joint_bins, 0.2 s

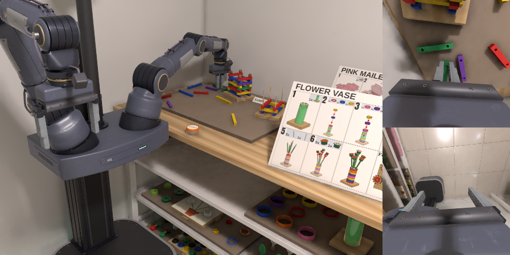R joints 4 10 2 88 -21 82 0, 427 -317 1089, 0 0 -100, 0 -100 0, 110. L joints 107 56 -2 24 8 81 -127, -112 812 854, 1 -1 -100, -33 -94 0, 12. Torso joints 494. Base. Camera 1147 -650 1426, -65 65 -39, 70 71 0

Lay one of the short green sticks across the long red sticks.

128 128 128 128 128 128 128 255 128 119 127 132 127 131 132 22 128 128 128 128
